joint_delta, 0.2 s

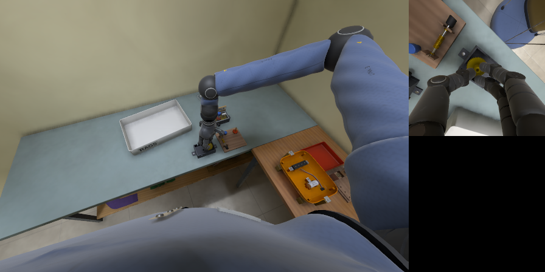R joints 87 21 -110 117 -71 -8 35, 557 3 879, -6 1 -100, -86 51 6, 1, tips 0 -14 176, 15 14 178, -15 6 176. Torso joints 807. Base. Head 3 57. Camera 128 -1 1609, 55 3 -84, 5 -100 0

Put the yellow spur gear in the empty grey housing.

R498500499499501497499499t500506498i500492497m500500500 E501499
